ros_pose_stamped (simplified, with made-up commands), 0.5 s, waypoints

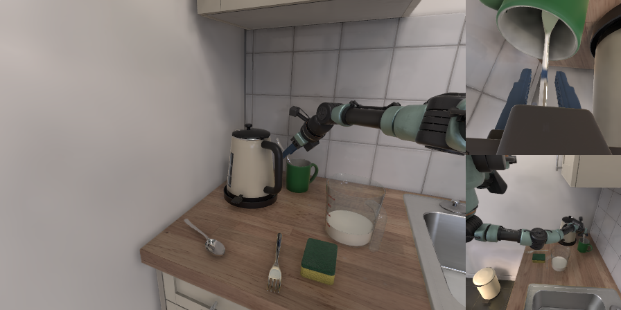R 755 224 1035, 58 46 -68, -75 63 -21, 30. Camera -101 208 1318, 92 23 -32, 24 -97 -1
pose: {position: {x: 0.7554, y: 0.2244, z: 1.0350}, orientation: {x: -0.425, y: 0.811, z: 0.076, w: 0.395}}
gripper: {position: 0.0300}

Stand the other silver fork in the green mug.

pose: {position: {x: 0.6568, y: 0.1925, z: 1.0537}, orientation: {x: -0.667, y: 0.665, z: 0.116, w: 0.315}}
